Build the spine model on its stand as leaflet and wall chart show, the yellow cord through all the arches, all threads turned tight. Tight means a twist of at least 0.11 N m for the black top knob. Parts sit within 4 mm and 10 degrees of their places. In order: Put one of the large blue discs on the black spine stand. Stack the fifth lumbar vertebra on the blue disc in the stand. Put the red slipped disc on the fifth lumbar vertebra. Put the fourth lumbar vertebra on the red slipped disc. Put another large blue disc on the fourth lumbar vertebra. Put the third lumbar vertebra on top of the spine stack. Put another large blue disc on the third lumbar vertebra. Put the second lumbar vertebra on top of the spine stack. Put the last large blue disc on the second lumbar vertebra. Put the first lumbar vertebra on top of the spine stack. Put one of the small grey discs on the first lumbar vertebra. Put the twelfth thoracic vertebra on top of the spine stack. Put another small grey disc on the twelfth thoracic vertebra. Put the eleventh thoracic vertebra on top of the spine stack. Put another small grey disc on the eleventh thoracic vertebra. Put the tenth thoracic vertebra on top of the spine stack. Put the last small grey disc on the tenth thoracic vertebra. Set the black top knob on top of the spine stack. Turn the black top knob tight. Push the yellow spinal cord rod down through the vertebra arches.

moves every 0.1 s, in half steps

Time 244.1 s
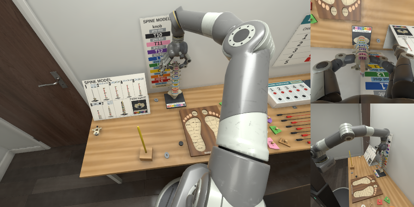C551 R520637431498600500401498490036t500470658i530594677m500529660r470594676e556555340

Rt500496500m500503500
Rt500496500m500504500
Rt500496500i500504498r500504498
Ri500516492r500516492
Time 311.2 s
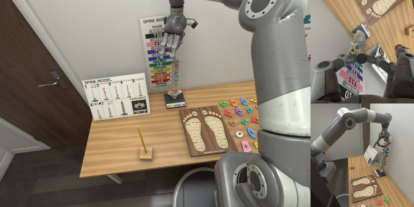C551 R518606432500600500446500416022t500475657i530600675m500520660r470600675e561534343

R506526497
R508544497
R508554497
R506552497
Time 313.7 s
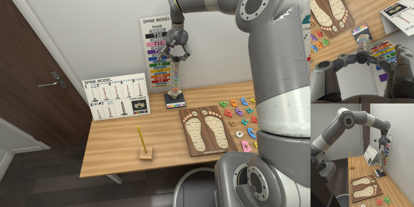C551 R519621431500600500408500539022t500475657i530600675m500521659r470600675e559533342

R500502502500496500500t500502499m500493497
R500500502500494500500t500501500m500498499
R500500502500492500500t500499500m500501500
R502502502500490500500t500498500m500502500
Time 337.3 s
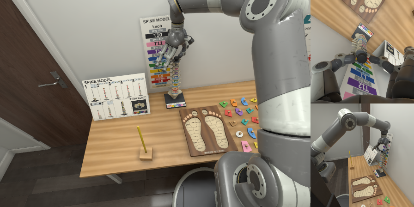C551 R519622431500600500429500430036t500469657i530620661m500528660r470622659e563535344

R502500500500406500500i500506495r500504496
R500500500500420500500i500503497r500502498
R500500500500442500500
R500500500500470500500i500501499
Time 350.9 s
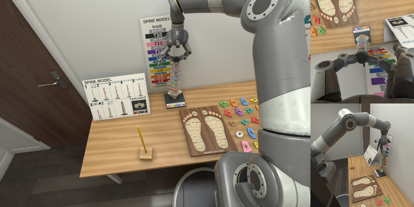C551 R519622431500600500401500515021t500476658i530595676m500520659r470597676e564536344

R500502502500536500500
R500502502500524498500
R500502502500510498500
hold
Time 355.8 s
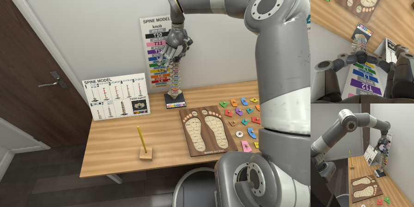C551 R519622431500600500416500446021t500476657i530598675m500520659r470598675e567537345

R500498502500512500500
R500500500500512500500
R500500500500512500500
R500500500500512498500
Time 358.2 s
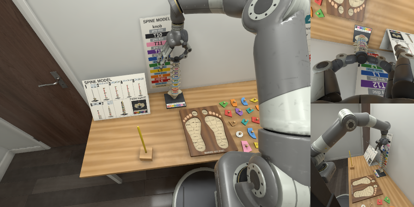C551 R519622431500600500403500476028t500472657i530599675m500523659r470599675e565536345

Rt500495500i500515491m500509500r500514491
Rt500497501i500520487m500506501r500515491
Ri500517487m500502501r500515490
Rt500508500i500513489m500496500r500515488
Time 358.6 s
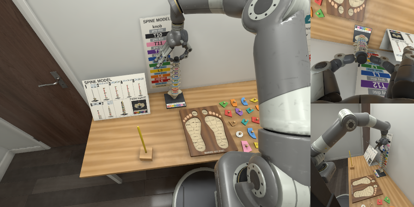C551 R519622431500600500403500476039t500468658i530619662m500530660r470617664e565536345

R500500500500502500500t500508500m500495500
R500500500500504500500t500506500m500495500
R500500500500506500500m500495500
R500500498500506500500t500497500m500495500r500503497
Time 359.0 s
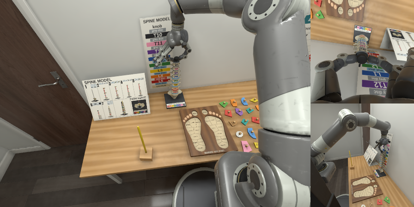C551 R519622431500600500402500480026t500474658i530624657m500524660r470622660e565537345

R498500498500510500500m500495500
R500500500500514500500m500495500
R500500500500520500500t500504498i500498502m500494497r500502498
R502500500500524500500t500509496i500494505m500488493r500499501
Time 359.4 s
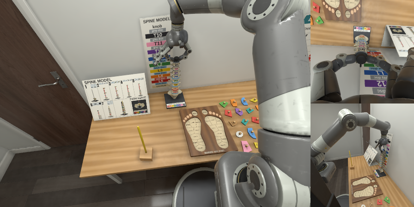C551 R519622431500600500400500492024t500473657i530624657m500520660r470620661e564536345

R502500500500526500500t500513495i500493506m500483490r500495504
R500498500500526500500t500511495i500492506r500493505
R500498500500524500500t500511495i500492506m500482491r500492506
R500498500500524500500t500511495i500492506r500492506
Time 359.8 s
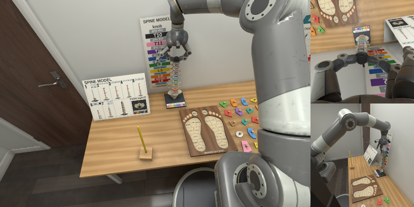C551 R519622431500600500401500512021t500475657i530614665m500520659r470612667e563536344

R500498500500526500500i500492505r500492505e504500499
R500498500500526500500i500492505r500495503
R500498500500524500500i500492505
R500498500500520500500i500492505r500496502
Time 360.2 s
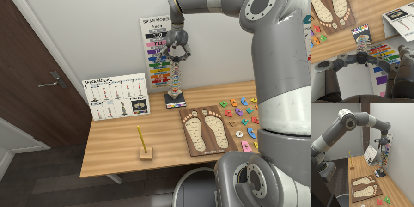C551 R519622431500600500405500530021t500475657i530605671m500519659r470606671e563536344

R500498500500512500500i500492504r500495503
Ri500492504r500495503
hold
hold
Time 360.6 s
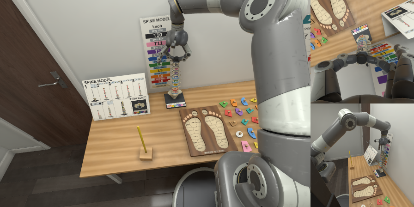C551 R519622431500600500406500534021t500475657i530596676m500519659r470601674e563536344

hold
R502498500500496500500t500506497m500491496
R502498500500494500500t500499500i500501500m500499500
R500498500500492500500t500498500m500501500
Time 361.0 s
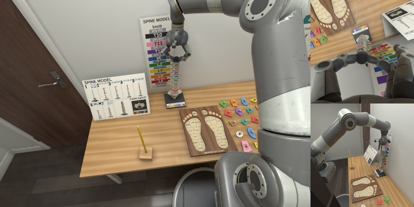C551 R519622431500600500405500531024t500474658i530596676m500521660r470601674e563536344

R500500500500490500500t500497500m500502500
R500500500500482500500t500496500m500503499
R500500498500470500500t500495500i500508496m500507500r500507496
R502500498500444500500t500497500i500515491r500514491
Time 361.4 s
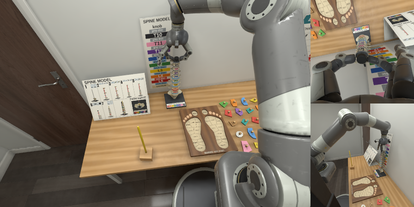C551 R519622431500600500401500511033t500470657i530601674m500526660r470604672e563536344

R502500498500418500500i500516490r500518488
R500500500500408500500i500515490r500516488
R500498500500408500500i500514489e515510506
R502498498500408500500i500510492r500506495
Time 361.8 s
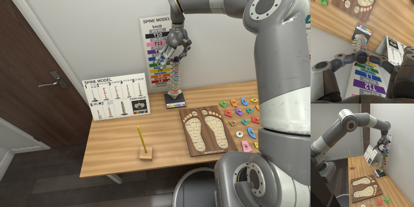C551 R520622431500600500416499445036t500469657i530620661m500528660r470622660e566537345

R502498498502408500500i500507494r500503497
R500500500502408500500r500502498
R500500500500410500500r500501499e511510506
R500500500500428498500r500504496
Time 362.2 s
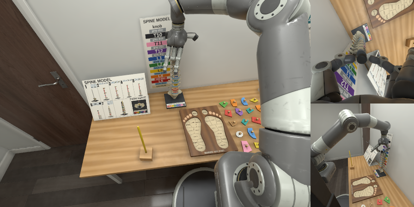C551 R520622431500600500464500407036t500469657i530624657m500528660r470621660e569538346

R502500500500450500500
R500498498500472500500
hold
Rr500503497
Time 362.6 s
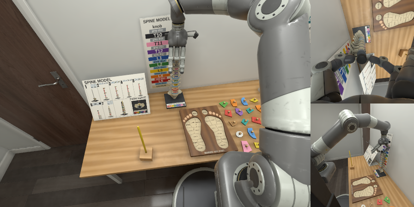C551 R520622431500600500488500401036t500469657i530624657m500528660r470622659e569539346

hold
Rt500504500m500496500r500503497
R500500500500504500500t500512500m500488500
R500500500500508500500
R500500500500508500500t500510500m500495500
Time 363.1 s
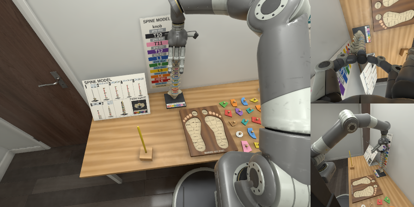C551 R520622431500600500485500401023t500476658i530624657m500522661r470621660e569539346

R500500500500510500500t500497499m500498498r500503497
R498502498500518500500t500499498i500495504m500494496r500501499
R498502498500532500500t500501497i500493506m500490494r500497503
R498500500500558500500i500493506r500494505e498498500
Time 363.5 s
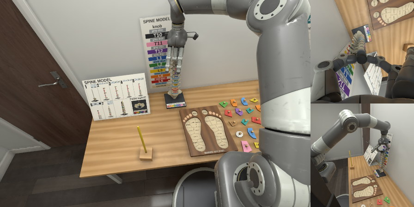C551 R520622431500600500470500405023t500475657i530621660m500521659r470619662e568538346

R498498502500580500500t500505498i500492506m500490496r500492506
R500498502500568500500i500492506r500492506
R500498502500544500500i500492506r500494504
R500498502500534500500i500492505r500496503
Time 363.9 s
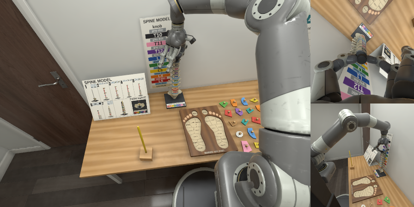C551 R520622431500600500431500427022t500475657i530613666m500520659r470611668e567537346

R500500502500532500500i500492505
R500500502500530500500i500492505r500497502
R500498502500536500500i500492504r500499501
R500500502500558500500
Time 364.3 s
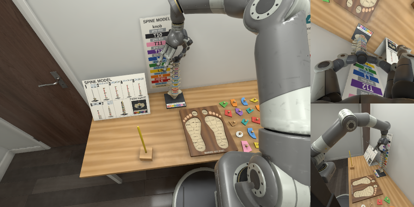C551 R519622431500600500413500450022t500475657i530602673m500520660r470607671e566537345

R500500502500582500500e493498497
R501498504500594500500i500496502
R501500504500594500500
R500500502500576500500
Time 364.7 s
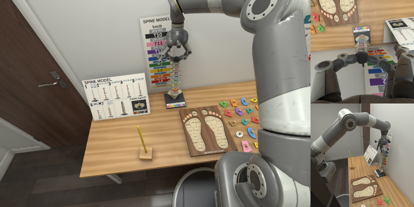C551 R519622431500600500400500506022t500475657i530597675m500520660r470606671e563536344

R502500502500554500500
R503500504500528500500
hold
R502498502500500500500
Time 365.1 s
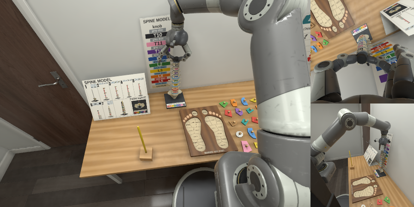C551 R519622431500600500408500540022t500475657i530595676m500520660r470606671e562535344

hold
R500500500500500500500
hold
hold
hold
R500500500500500500500
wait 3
Ri500499500m500491497
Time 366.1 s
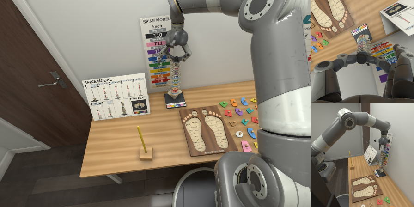C551 R519622431500600500408500540022t500475657i530595676m500520660r470606671e562535344

R502500502500496500500t500502499m500496498r500501500
R502500502500492500500t500499500i500501500m500499500
R502500502500492500500t500498500i500501500m500501500
R502500502500490500500t500497500m500503500r500500501
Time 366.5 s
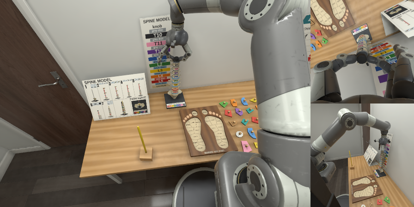C551 R519622431500600500407500536025t500474657i530596676m500521660r470606671e562535344

R502500502500480500500t500496500m500504499r500500501
R500500500500468500500t500495500i500509495m500507499r500505496
R500500498500442500500t500497500i500517490m500506500r500512492
R500500498500416500500i500517490m500503501r500515489
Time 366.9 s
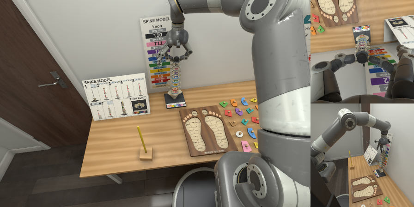C551 R520622431500600500400500500036t500469657i530607670m500528660r470613666e563535344

R500500498500406500500t500500501i500516489r500513490
R500500498500404500500i500514490r500508493e515508506
R500500498500404498500i500510492r500504496
R502500500500406498500i500506495r500503497
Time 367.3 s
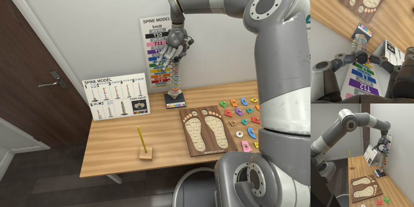C551 R520622431500600500426500433036t500469658i530622659m500528660r470620661e566537345

R500498500500406500500r500503497
R500500498500408500500i500502498r500503497e517508506
R502500500500424500500i500501499r500503497
R502500500500446500500r500503497
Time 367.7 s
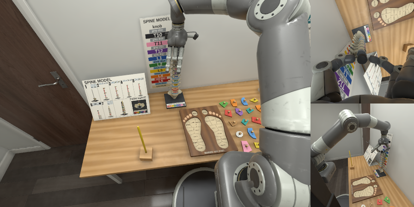C551 R520622431500600500479500402036t500469658i530624657m500528660r470619662e568538346

R500500500500472500500r500503497
hold
Rr500506494
hold
Rt500504500m500496500
